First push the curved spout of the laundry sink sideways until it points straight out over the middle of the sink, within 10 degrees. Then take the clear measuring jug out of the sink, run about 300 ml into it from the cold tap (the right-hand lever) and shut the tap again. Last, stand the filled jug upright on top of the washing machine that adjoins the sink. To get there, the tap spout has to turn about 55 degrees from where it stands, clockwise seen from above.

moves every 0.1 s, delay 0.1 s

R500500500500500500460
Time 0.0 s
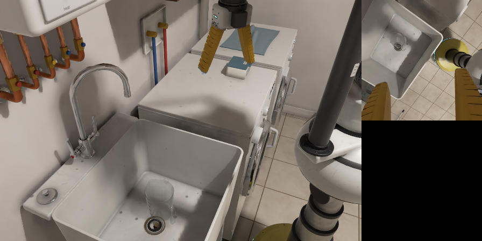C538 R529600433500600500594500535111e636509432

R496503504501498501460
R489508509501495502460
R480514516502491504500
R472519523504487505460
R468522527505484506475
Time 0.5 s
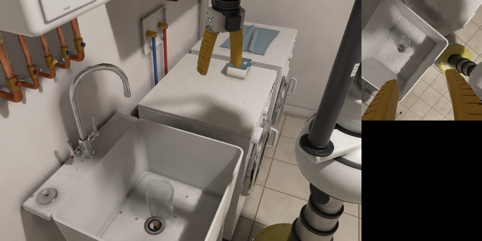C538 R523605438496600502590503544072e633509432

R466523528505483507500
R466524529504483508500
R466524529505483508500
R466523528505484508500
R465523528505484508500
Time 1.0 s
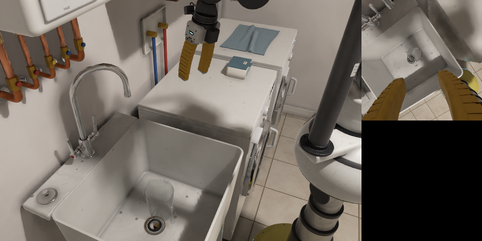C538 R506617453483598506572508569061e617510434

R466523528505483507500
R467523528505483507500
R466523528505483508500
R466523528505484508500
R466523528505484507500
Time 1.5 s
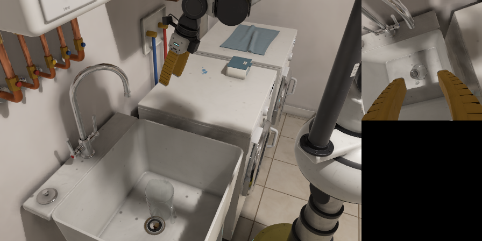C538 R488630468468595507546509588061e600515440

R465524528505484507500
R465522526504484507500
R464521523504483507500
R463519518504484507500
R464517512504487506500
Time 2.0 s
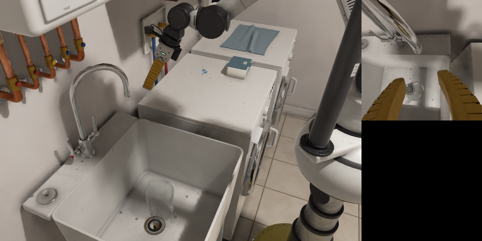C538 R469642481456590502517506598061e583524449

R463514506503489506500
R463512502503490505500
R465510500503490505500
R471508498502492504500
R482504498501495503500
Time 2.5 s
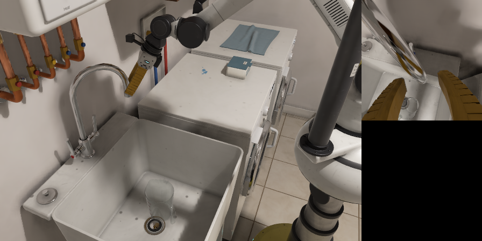C538 R450649484448586498496501600061e570536454

R493501499
hold
hold
R501500498500501500500
R506500490500503500500
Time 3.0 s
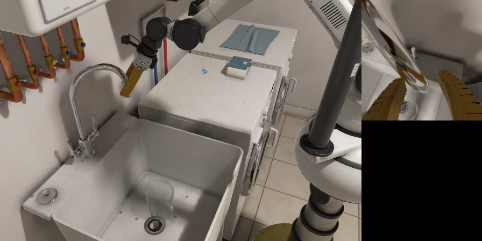C538 R447649483447585497494500600061e567539455

R511500481500505499500
R514500472500507499500
R512500467500508499500
R509500464500509499500
R506500463500509499500
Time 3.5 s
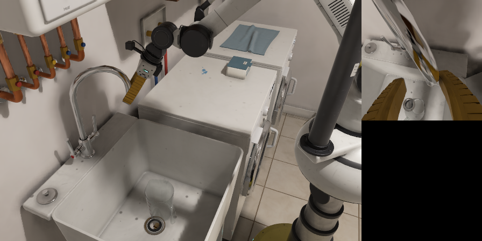C538 R453649469448585504507500600061e571533447

R503500462500508499500
R500500463500508499500
R497500463499508499500
R493501463499508499500
R490501464500508499500
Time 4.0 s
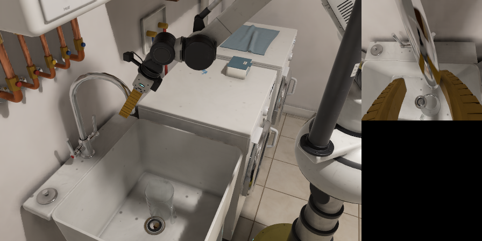C538 R453649452450586511521500598061e571532438

R488500465500508499500
R488500471500506500500
R489500478500505500500
R493500487
hold
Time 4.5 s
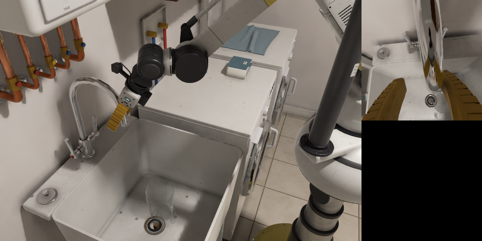C538 R448649437453587517533499594061e567535430

R500500500499500500500
hold
R500500500
R502501500
R512502500
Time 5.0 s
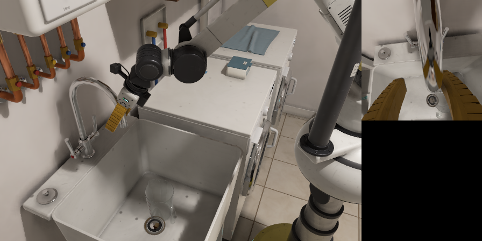C538 R448649436453587516533500594061e567535429

R523503499501500499500
R535507498501500497500
R542514498502501495489
R535527498503502491500
R523539498505502487500
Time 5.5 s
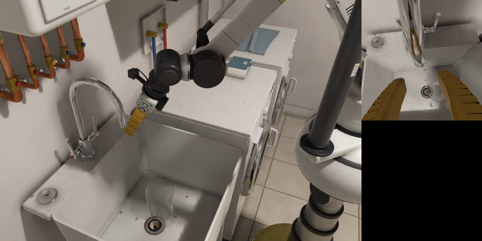C538 R463654436457588519534497594061e572531429

R512549497506502484500
R507552497506502483500
R506552497505503483500
R506552497505503484500
R505550497505502484500
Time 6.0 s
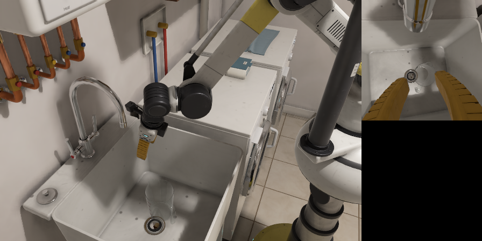C538 R469680434483594529534478592050e558546424

R505546497505502485500
R505537498504502488500
R503526498503501492500
R502512499
R501504500
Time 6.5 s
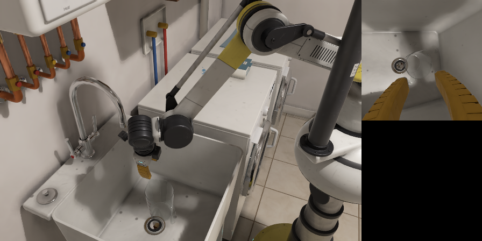C538 R471699433503593536531465589050e546568420

hold
hold
hold
R500503500e500503500
R500509500e500509500
R500515500e500516500
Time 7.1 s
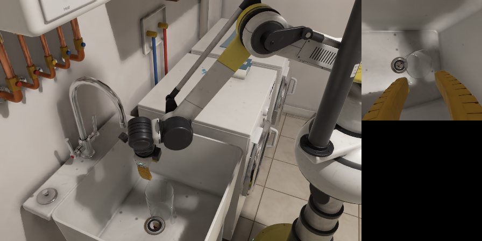C538 R472701433503593536530465589050e545571420

R500520500e500521500
R500525500e499526500
R499530500e498529500
R499528500e498528500
R500526500e499526500
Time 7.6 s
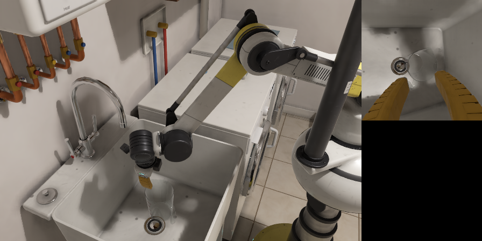C538 R471714433503593536530465589050e545582420

R501523500e500523500
R500524500e500524500
R500522500e500523500
R500522500e500523500
R500522500e500523500
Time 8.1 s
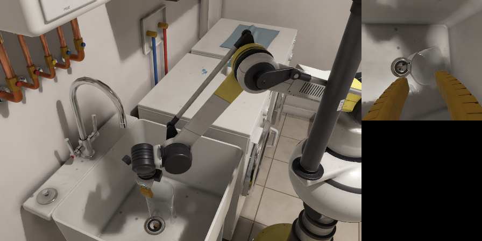C538 R471726433503593536530465589050e545594420

R500524500e500524500
R500523500e500523500
R500522500e500522500
R500518500e500519500
R500513500e501515500
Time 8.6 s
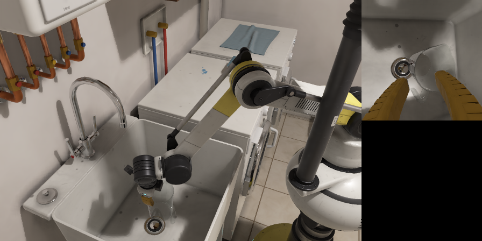C538 R471738433503593536530465589050e545607420

R500507500
hold
hold
hold
hold
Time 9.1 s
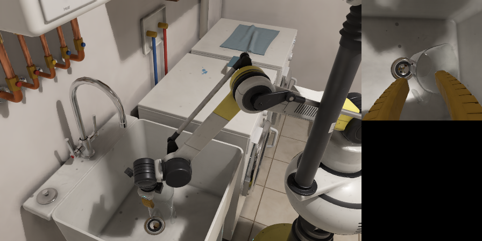C538 R471740433503593536530465589050e545610420

R500509501
R500518502
R500525503
R500527503
R500529503
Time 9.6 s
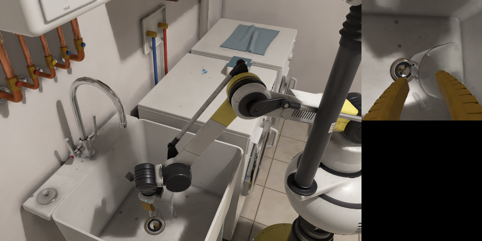C538 R471748434503593536530465589050e544616420

R500529503
R500524503
R500518502
R500510501
hold
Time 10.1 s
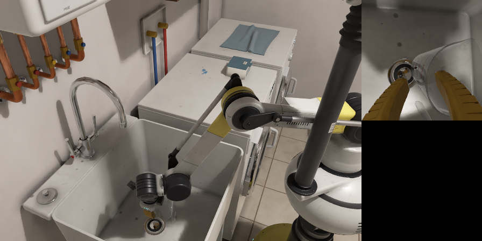C538 R471761435503593536530465589050e541627421

hold
R500500500500500500460
R500500500500500500460
R500500500500500500460
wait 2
R500500500500500500466
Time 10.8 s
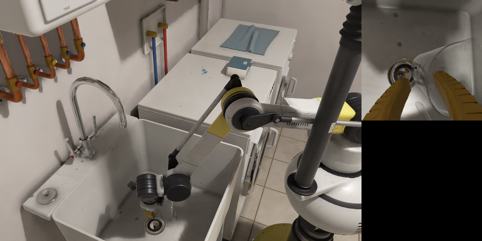C538 R471761435503593536530465589034e541627421

hold
hold
hold
hold
R500488500
R500474500
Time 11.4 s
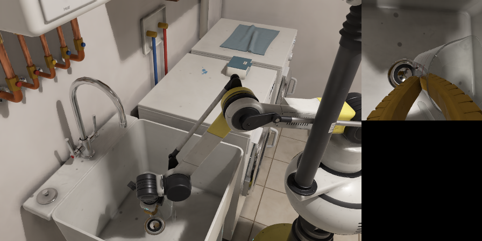C538 R471761435503593536531465589002e541627421

R499458500500497499500
R498449499500494499500
R497445498500491500500
R496445498501489500500
R496444498501488500500
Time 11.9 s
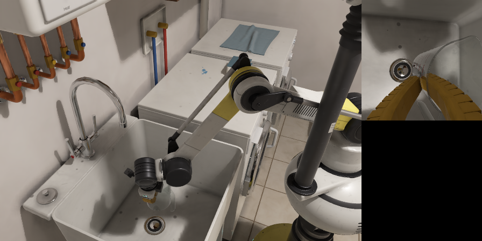C538 R470739435500594535523466591002e546609422

R496446498501488500500
R496444498501488500500
R495444498501488500500
R495444498500487501500
R495446499500487501500
